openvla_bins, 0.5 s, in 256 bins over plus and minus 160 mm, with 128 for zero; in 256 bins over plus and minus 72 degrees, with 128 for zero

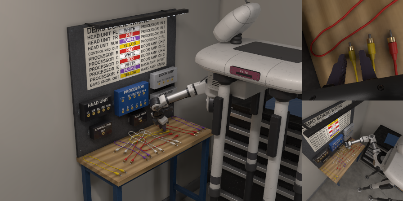R 72 173 2493, 21 68 71, 60 48 -64, 26. Camera 1117, 0 -93 -38

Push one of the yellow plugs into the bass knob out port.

128 131 130 128 128 128 59
